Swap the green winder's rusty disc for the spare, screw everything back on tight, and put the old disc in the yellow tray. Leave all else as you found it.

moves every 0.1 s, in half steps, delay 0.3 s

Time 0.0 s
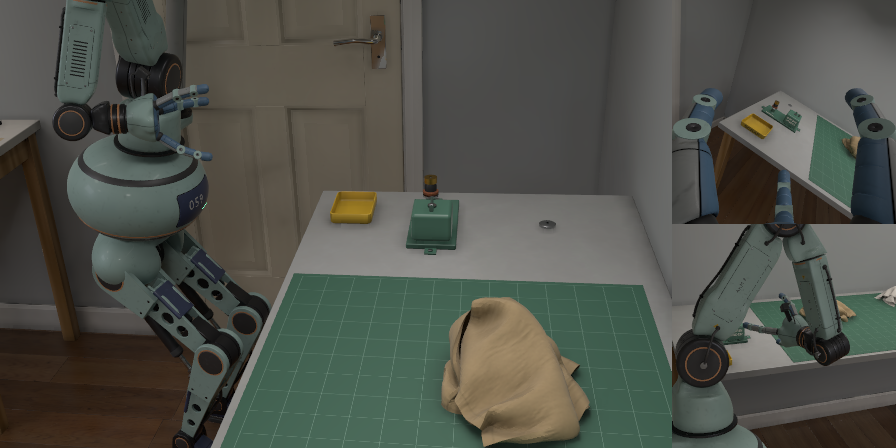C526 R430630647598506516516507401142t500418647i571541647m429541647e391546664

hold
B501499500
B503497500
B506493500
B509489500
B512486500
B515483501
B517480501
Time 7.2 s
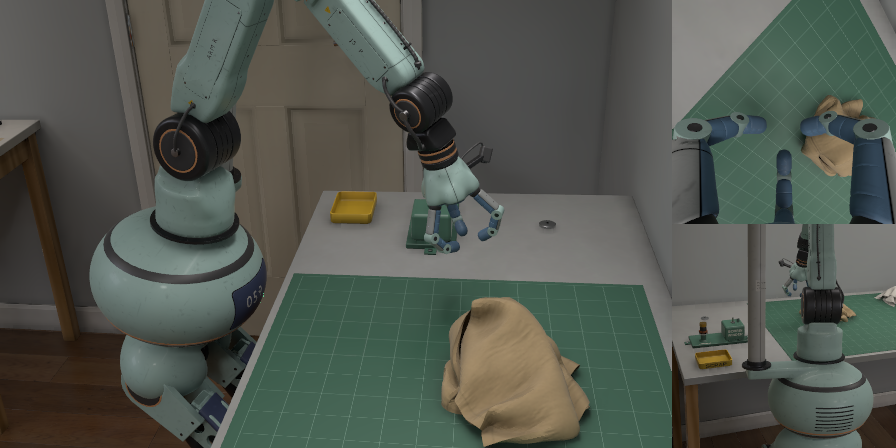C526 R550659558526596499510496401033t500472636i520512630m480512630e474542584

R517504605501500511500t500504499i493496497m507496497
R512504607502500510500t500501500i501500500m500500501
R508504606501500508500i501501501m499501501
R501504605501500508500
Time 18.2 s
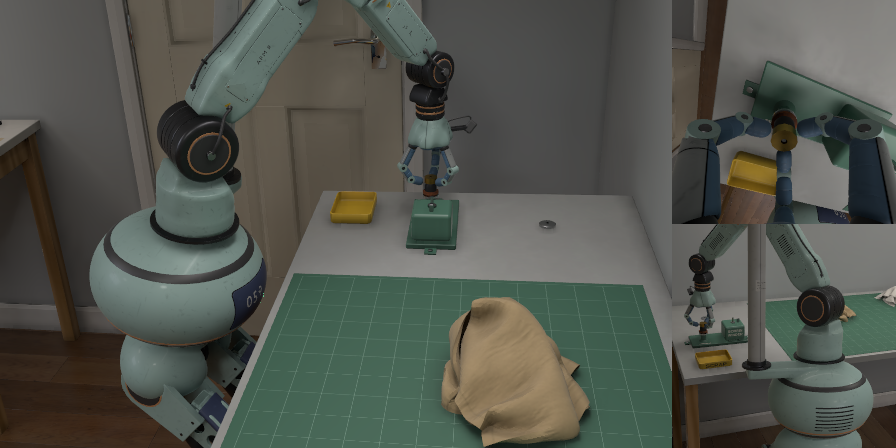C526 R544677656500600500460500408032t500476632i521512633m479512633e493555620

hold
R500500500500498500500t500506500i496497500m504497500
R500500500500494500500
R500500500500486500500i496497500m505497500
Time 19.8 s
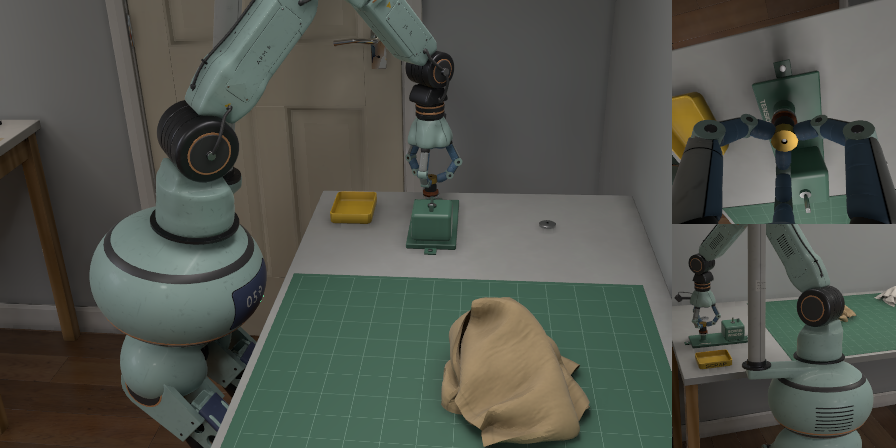C526 R544677656500600500577500436022t500481632i516510632m484509632e493555620

R499498502498390499500
R499498502498392499500
R499498502500390500500
R499498502500388500500
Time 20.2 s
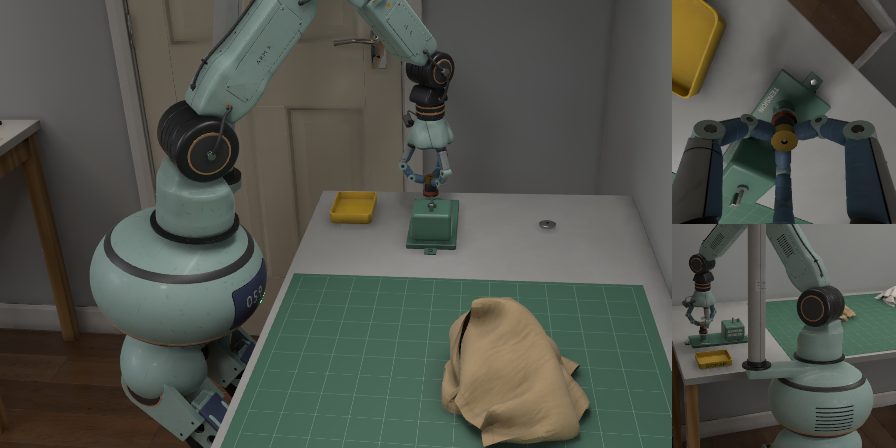C526 R545677656500600500599500515022t500481631i516510632m483509632e493555620

R499498502498390499500
R499498502498390499500i495493496
R499498502500390500500
R497498500500392500500
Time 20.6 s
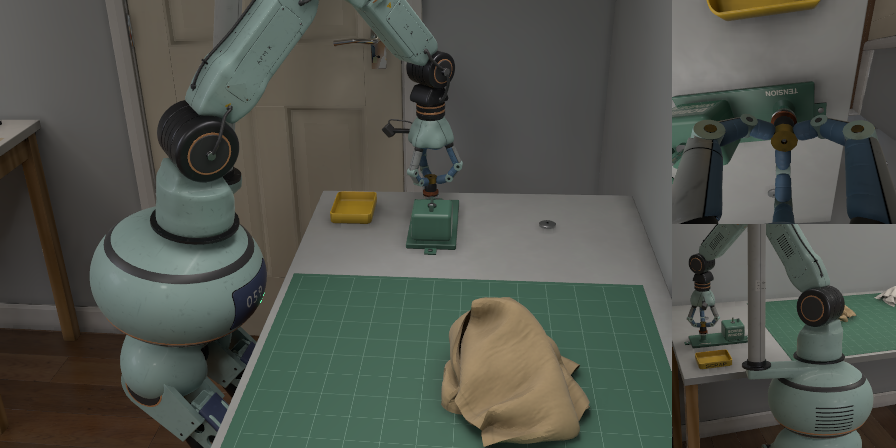C526 R545677656500600500556500583022t500481632i516510632m483508632e493555620

R497498500500390500500
R498498499500390500500
R498498499500390497500
R498498499500390497500
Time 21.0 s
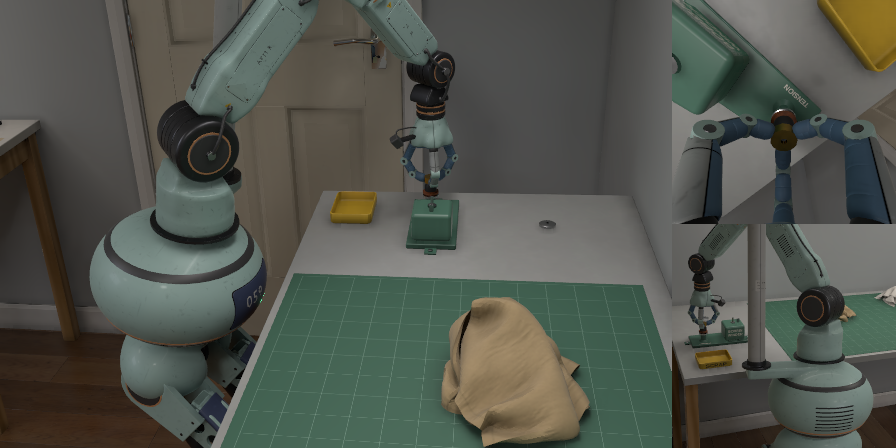C526 R545677656500600500476500597022t500480632i517509632m484508632e493555620

R498498499500390500500
R498498499500390500500
R498498499500392500500
R501498498500400500500
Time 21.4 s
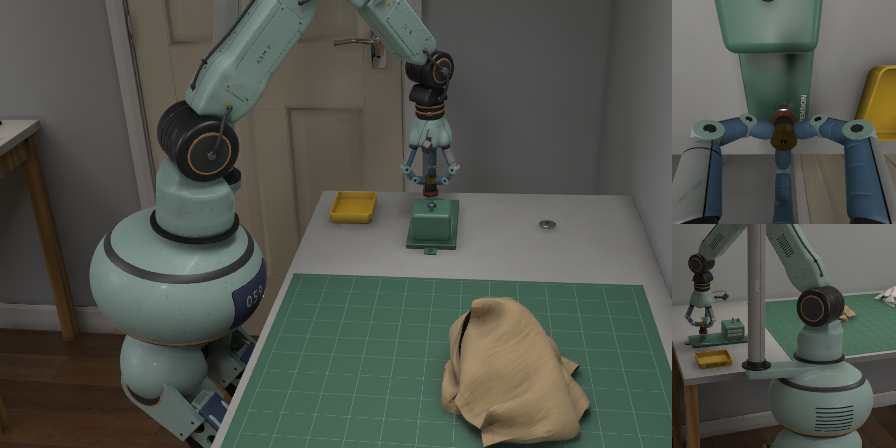C526 R545677657500600500412500547022t500480632i517509632m484508632e493555620

R501498498500414500500
R500498500501450498500
hold
R501498498500498500500t500504498i496494496m505498497
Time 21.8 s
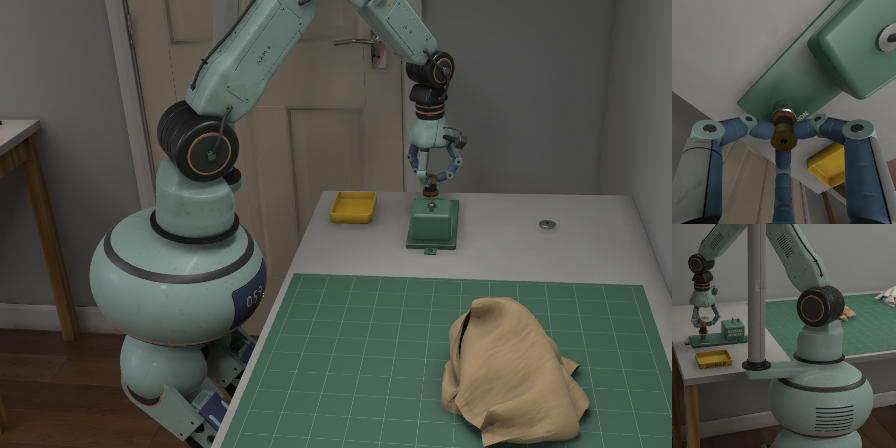C526 R544677656499600500404500471022t500480632i517509632m484508632e493555620

Rt500503499i497495497m503499498
Rt500502499i498496498m503499499
R501498498500502500500t500501499i499499499m501500499
R500500500500506500500t500499500i501501500m499500500
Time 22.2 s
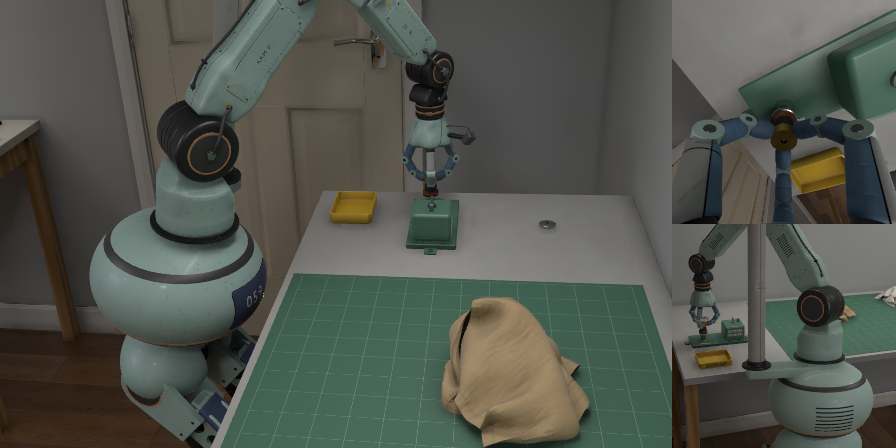C526 R544677656500600500409500458022t500480632i517509632m484508632e493555620

R500500500500514500500t500497500i502502500m498501500
R500500500500528500500t500496500i503502500m497502500
R500500500500562500500
R500500500500594500500t500499500
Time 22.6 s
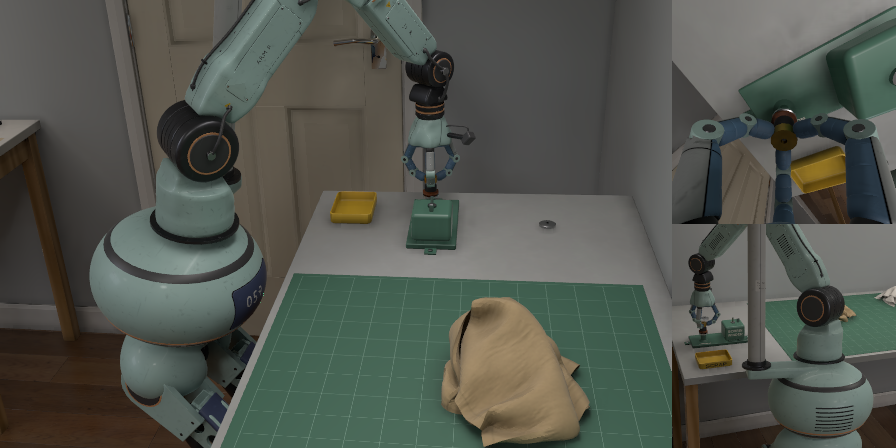C526 R544677656500600500407500463025t500479632i518510632m482509632e493555620

R500500500502606501500i501501500m499501500
R500500500502608501500m499501500
R500500500500608500500m499501500
R500500500499608502500
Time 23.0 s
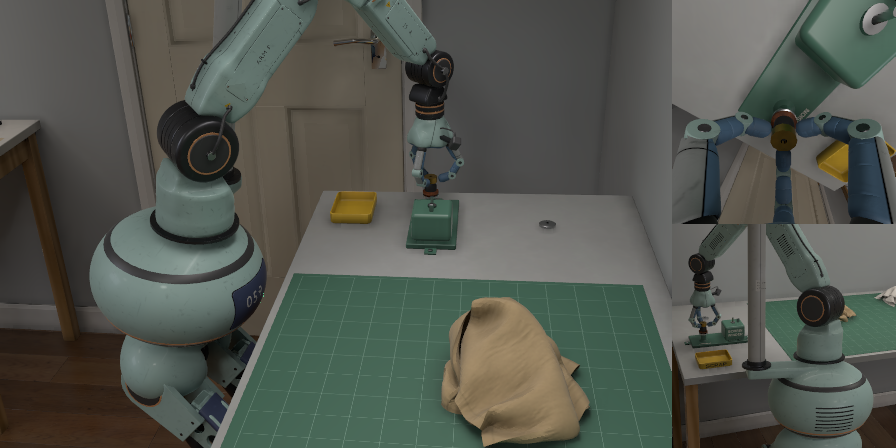C526 R544677656500600500403500524031t500476632i521511632m480511632e493555620

R500500500500610503500
R500500500502608501500
R500500500500610500500
R500500500500610500500
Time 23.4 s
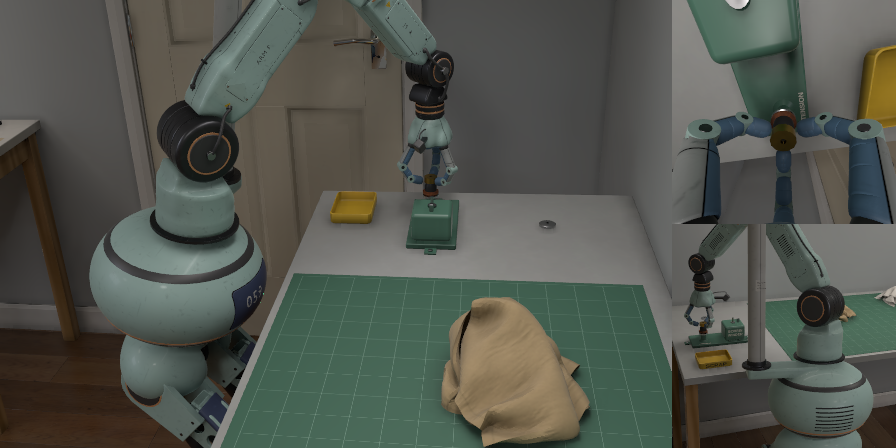C526 R544677656500600500443500582032t500476632i521512632m479512632e493555620

R500500500500608500500
R500500500502608501500
R500500500502608501500
R500500500500612500500
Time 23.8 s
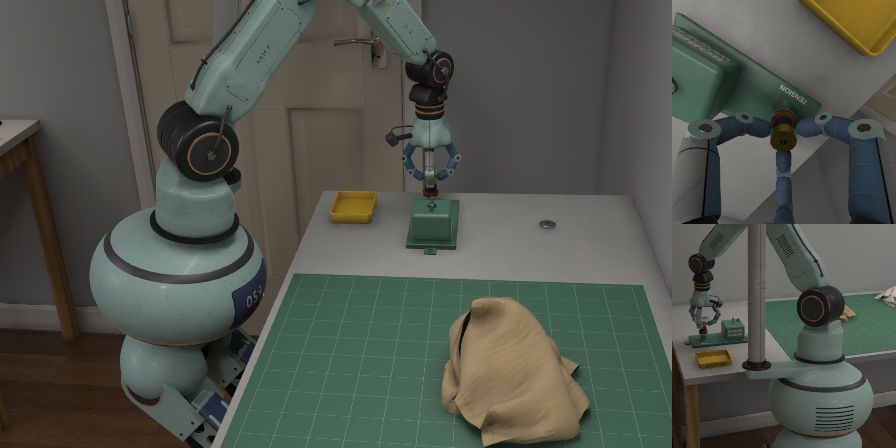C526 R544677656500600500523500597032t500476632i521512632m479512632e493555620

R500500500500610500500
R500500500502608501500
R500500500502610501500
R500500500502608501500
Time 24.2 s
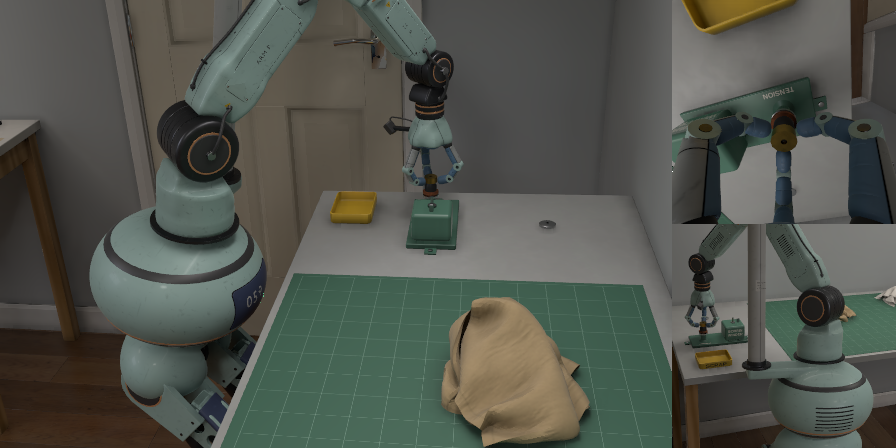C526 R544677656500600500587500548032t500476632i521512632m479512632e493555620

R500500500500610500500
R500500500500608500500
R500500500502610501500
R500500500502610501500
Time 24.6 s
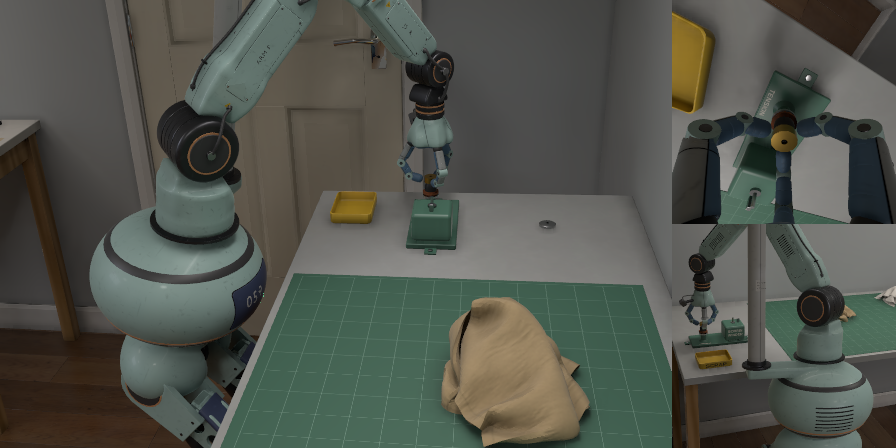C526 R544677656500600500595500468032t500476632i521512632m479512632e493555620

R500500500500610500500
R500500500500612500500
R500500500502608501500
R500500500502606501500
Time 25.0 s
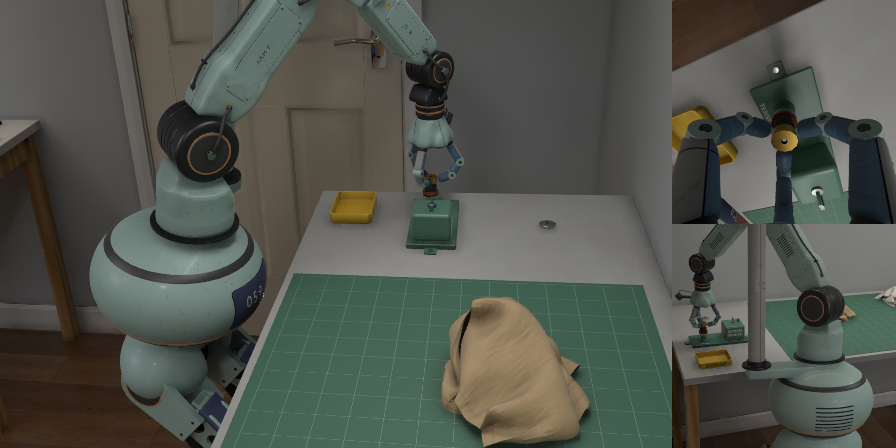C526 R544677656500600500529500404032t500476632i521512632m479512632e493555620

R500500500499598502500
R500500500499584502500
R500500500500548500500
R500500500500516500500
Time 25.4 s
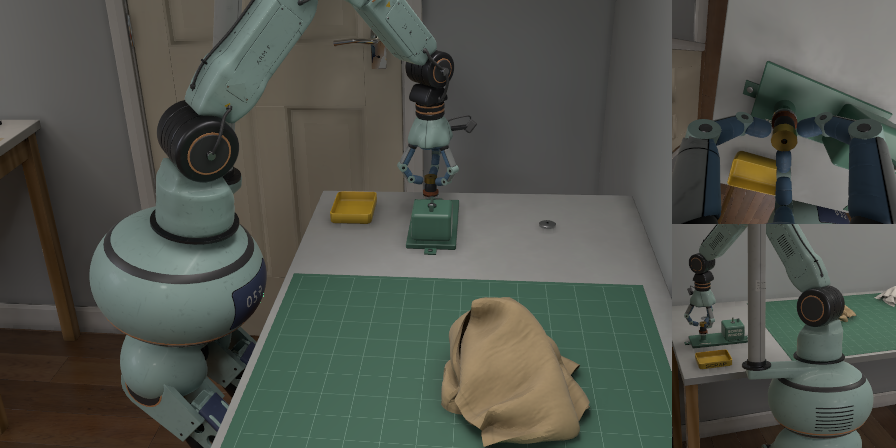C526 R544677656500600501460500408032t500476632i521512632m479512632e493555619

hold
R500500500500500500500
Rt500505500i496498500m504498500
R500500500500498500500
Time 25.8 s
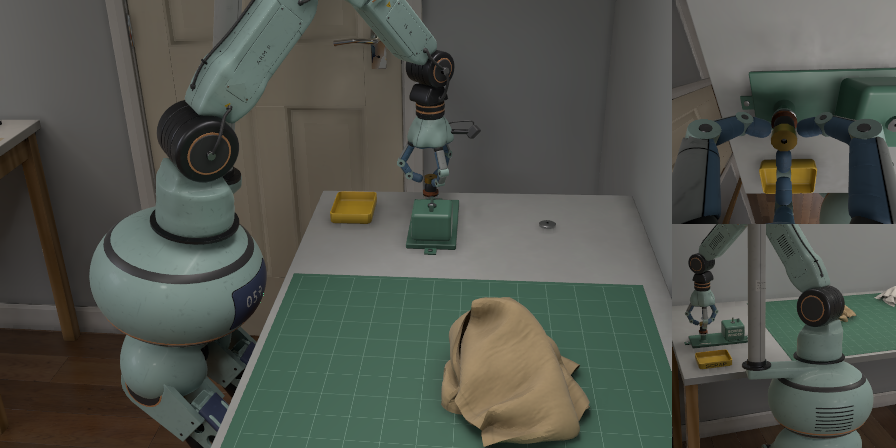C526 R545677656500600500434500425032t500476632i521512632m479512632e493555620

R500500500500494500500i496498500m504498500
R500500500500486500500t500500501i498499500m504498500
R498500499500472500500t500499500i498499499m502499499
R498500499500438500500t500502498i495497497m504498497
R500500500500408500500t500504497i494496496m505498496
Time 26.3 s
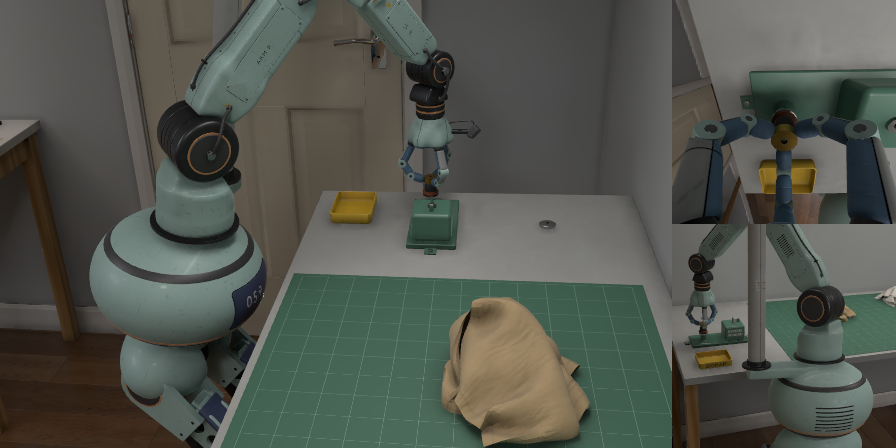C526 R545677656500600500436500424025t500480632i518511633m482510633e493555620

R500500500500392500500
R500500500500390497500i495496496m505498497
R499500502500390497500t500505498i494495496m506497497
R499498502500392500500
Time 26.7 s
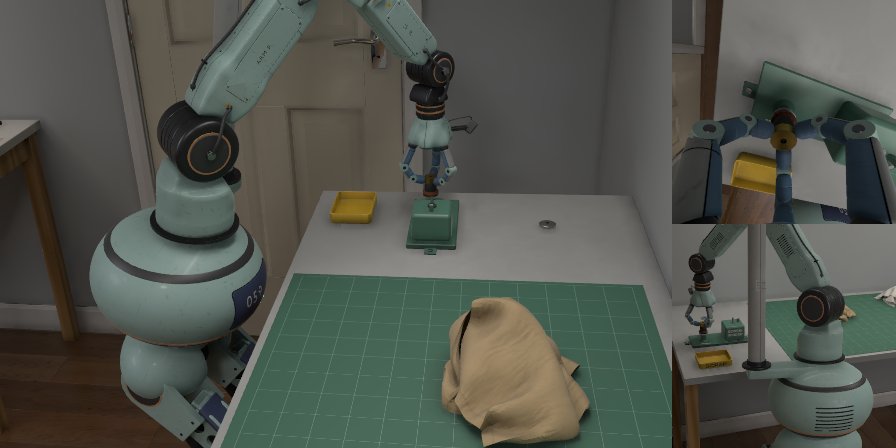C526 R545677656500600500475500403023t500480632i517510632m484509632e493555620

R500498500500390500500
R500498500500390500500m506496496
R500498500500392500500t500504497
R500500500498390499500
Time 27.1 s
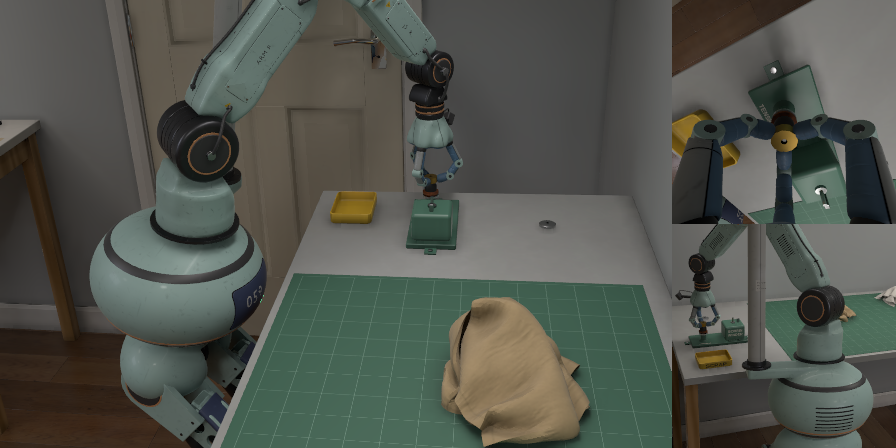C526 R545677656500600500555500416022t500481632i517510632m484509632e493555620

R498500499498390499500
R497498500500392500500
R500498500500392500500
R500498500500390500500
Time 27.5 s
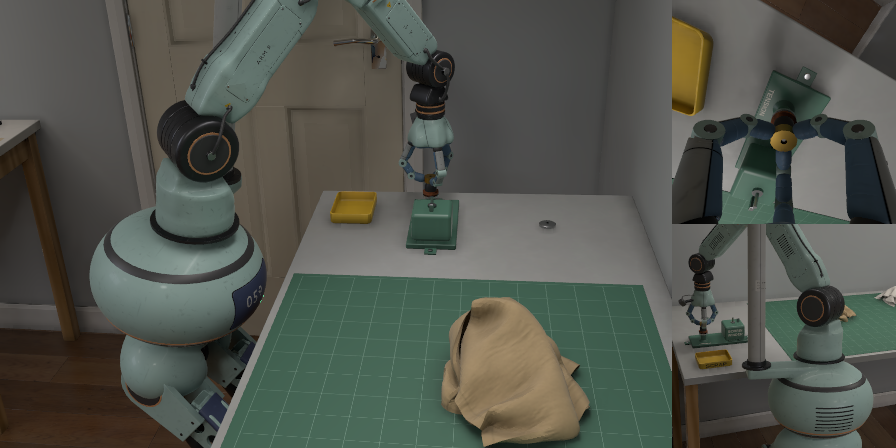C526 R545677656500600500599500484022t500481632i517510632m484509632e493555620

R500498500500390500500
R498498499500392500500
R498498499500390497500
R500500500500390497500
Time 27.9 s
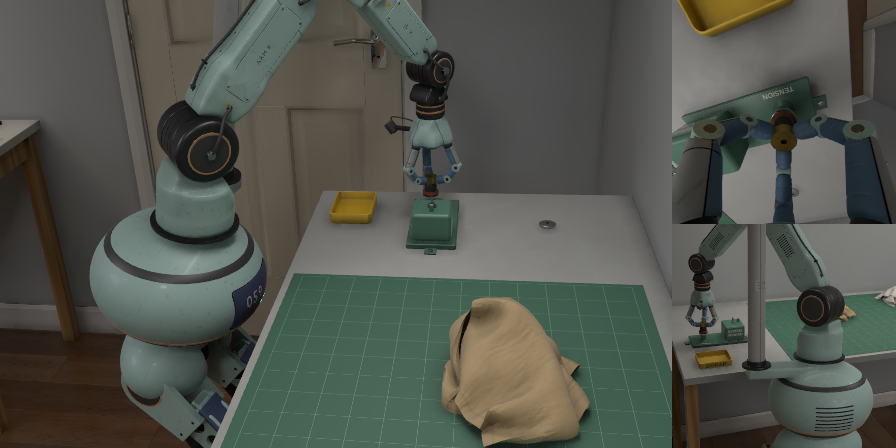C526 R545677656500600500578500563022t500481631i517510632m484509632e493555620

R500498500500392500500
R500498500500390500500
R500500500498390499500
R500498500498390499500
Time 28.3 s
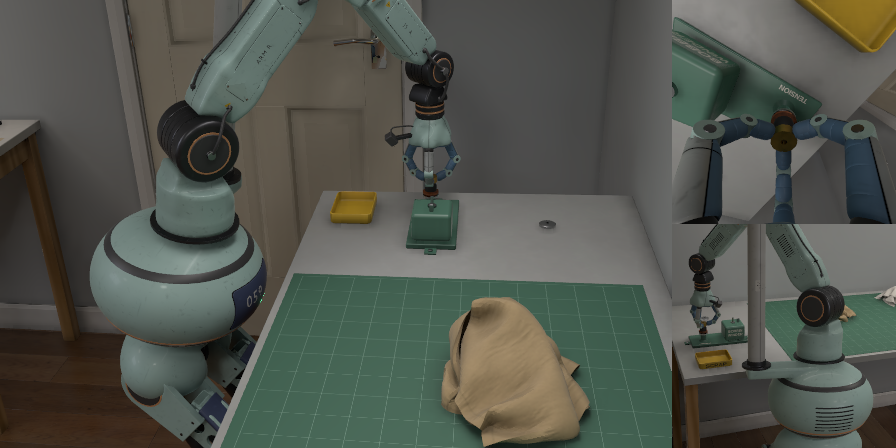C526 R545677656500600500496500600022t500481631i517509632m484509632e493555620

R500498500500392500500
R500498500500390500500
R500498500501390498500
R500498500501392498500
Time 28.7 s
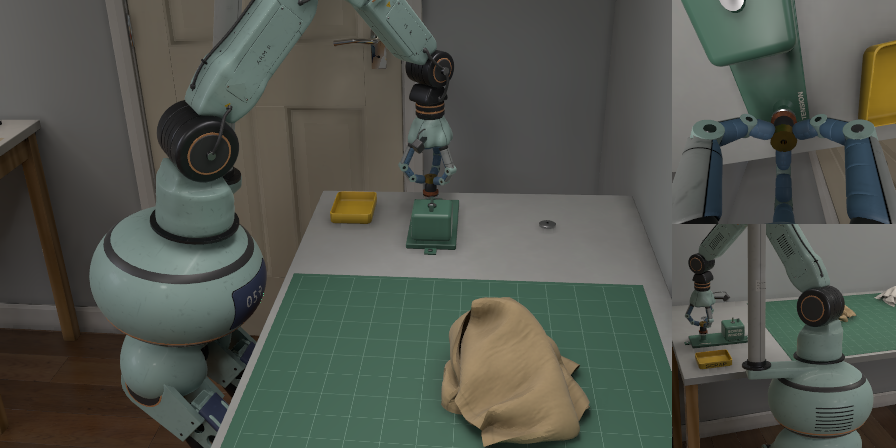C526 R545677656500600500431500572022t500480631i517509632m484509632e493555620

R500498500498402499500
R500500500498418499500
R500500500500450500500
R500498500500484500500
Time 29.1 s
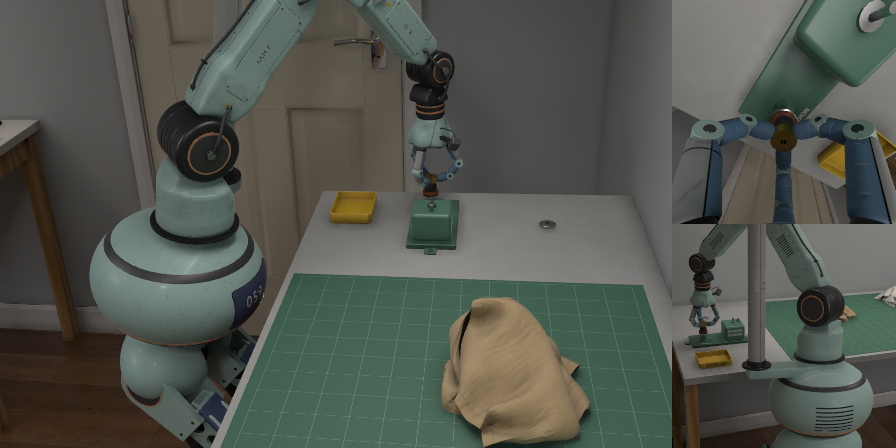C526 R545677656500600500401500488022t500480631i517509632m484509632e493555620

Rt500503499i497496498m503498499
hold
hold
Rt500503498m503497498
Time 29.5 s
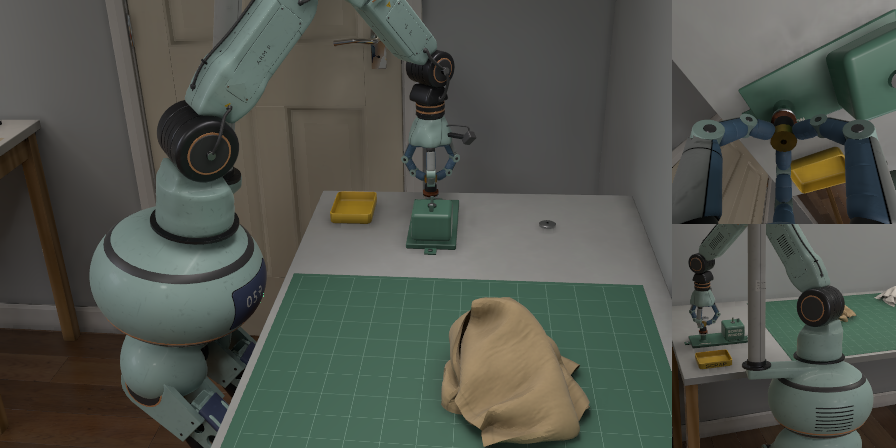C526 R545677656500600500409500458022t500480631i517509632m484509631e493555620

R500500500500502500500t500502499i498499499m502499499
R500500500500504500500t500500499i500501500m501500500
R500500500500510500500t500498500i502501500m498501500
R500500500500518500500t500496500i503502500m497502500
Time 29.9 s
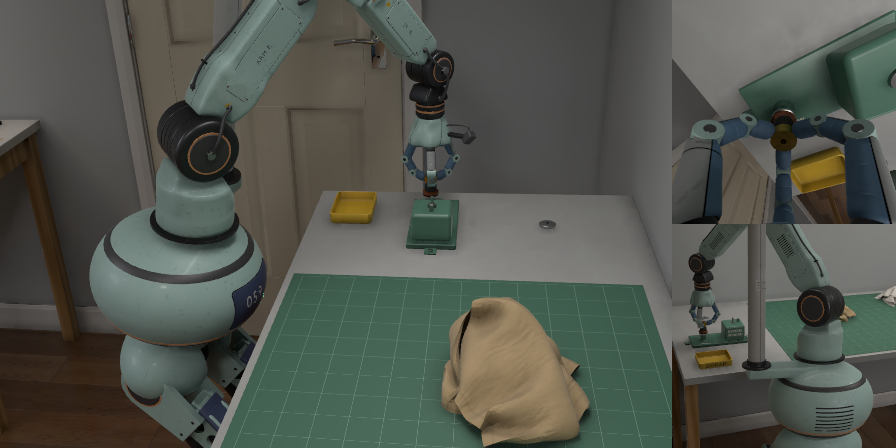C526 R545677656500600500409500459023t500480632i517508632m483509632e493555620

R500500500500542500500
R500500500500578500500m498501500
R500500500502602501500i501501500m498501500
R500500500502610501500i501501500
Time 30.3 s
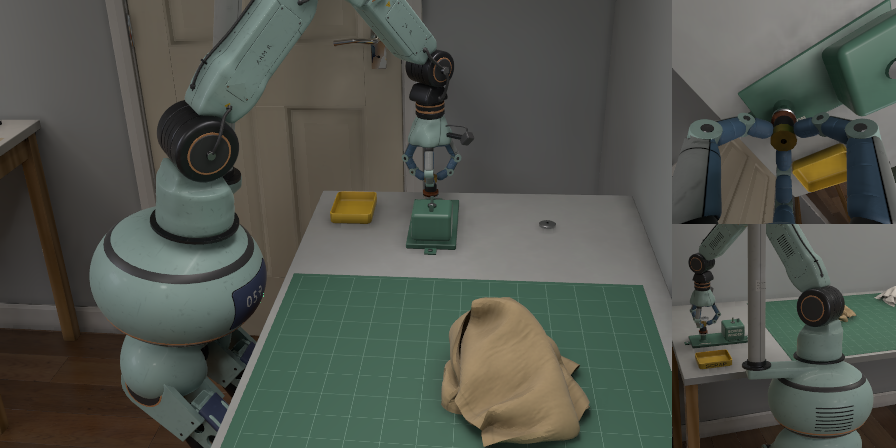C526 R545677656500600500405500470028t500477632i520510632m481510632e493555620

R500500500500608500500m499501500
R499500502500608500500
R499500502502608501500
R500500500500610503500
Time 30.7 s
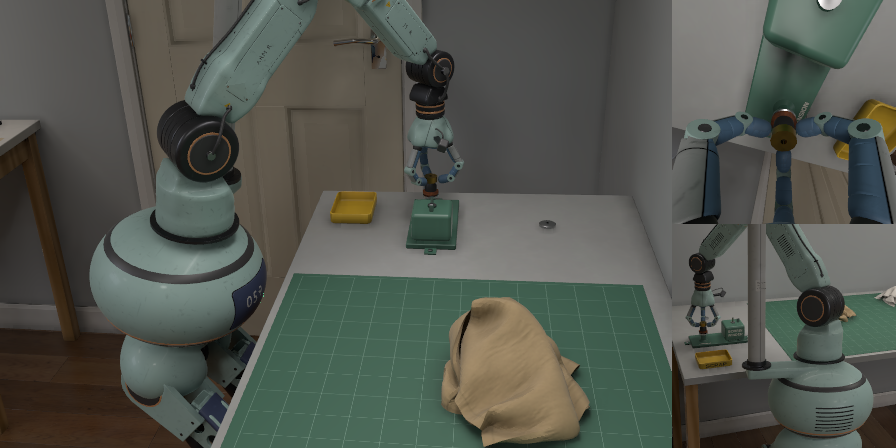C526 R545677656500600500410500544032t500476632i521511632m479511632e493555619

R501500498499610502500
R500500500500608500500i500501500
R500500500500610500500
R500500500502608501500
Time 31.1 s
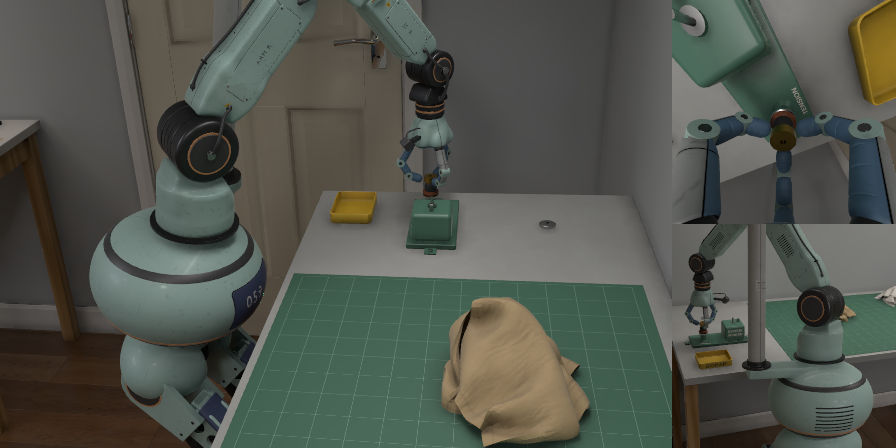C526 R544677656500600500472500596032t500476632i521511632m479512632e493555619

R500500500502608501500
R500500500500610500500
R500500500500612500500
R500500500502610501500
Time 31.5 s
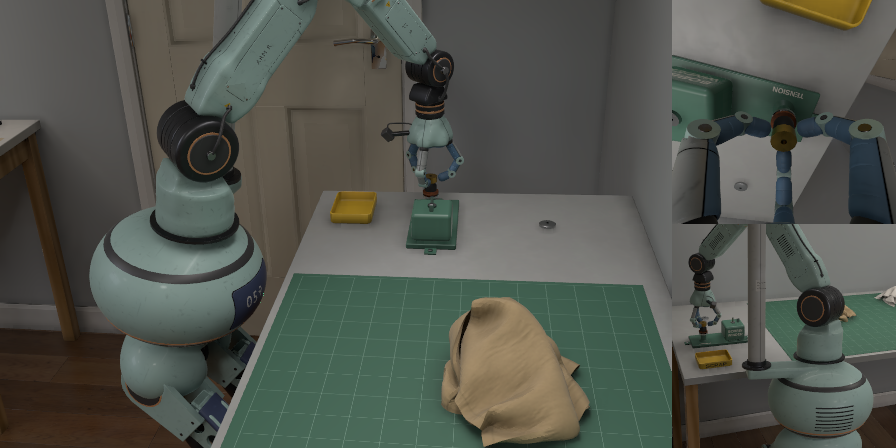C526 R544677656500600500551500586033t500476632i521512632m479512632e493555620

R500500500502608501500
R500500500500608500500
R500500500500610500500
R500500500502610501500
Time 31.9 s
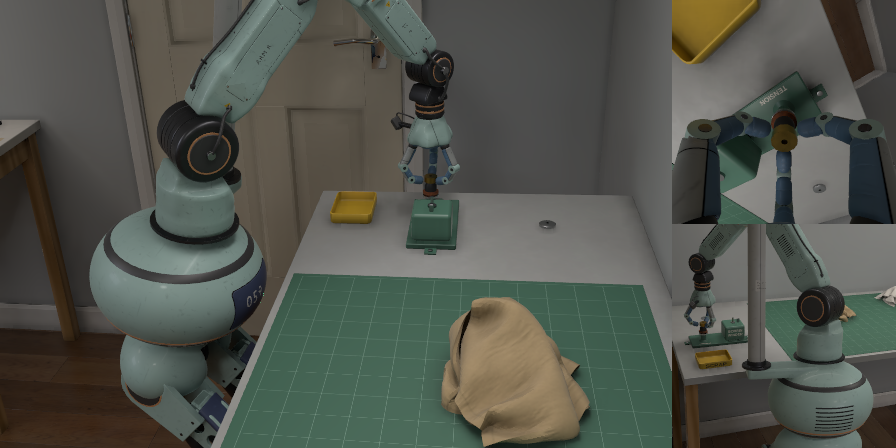C526 R544677656500600500598500519033t500476632i521512632m479512632e493555619

R500500500502610501500
R500500500500610500500
R500500500500610500500
R500500500502608501500
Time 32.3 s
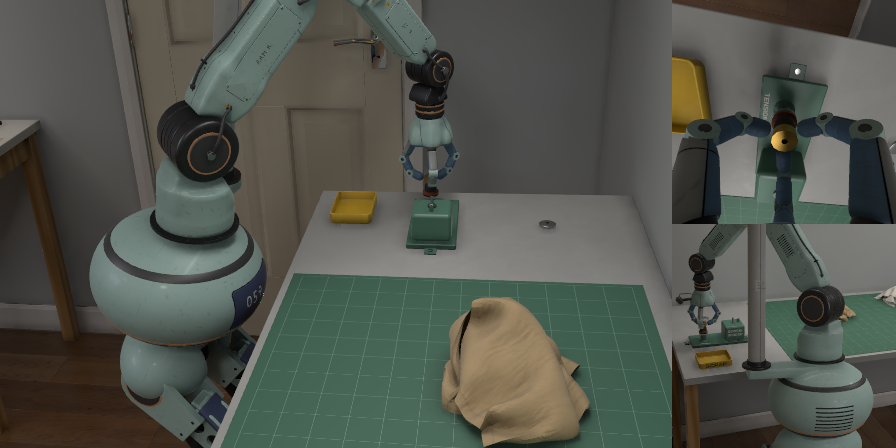C526 R544677656500600500580500441033t500476632i521512632m479512632e493555619

R500500500502610501500
R500500500500610500500
R500500500499602502500
R500500500500590500500
